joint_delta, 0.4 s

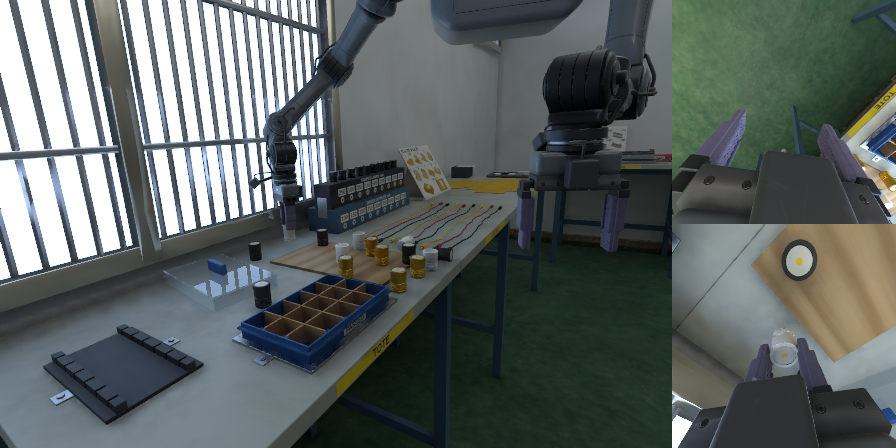R joints -58 36 30 90 -50 -25 -90, 38 -573 81, 1 -1 -100, 77 64 0, 34. L joints 12 -6 -25 81 -5 -95 30, 463 33 170, 0 0 -100, 0 -100 0, 94. Torso joints 676. Base. Camera 1025 -135 332, -93 -27 -24, -27 96 -6

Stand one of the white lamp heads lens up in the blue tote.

R545463534619379390550466 L500500499499500501500500 B500500500
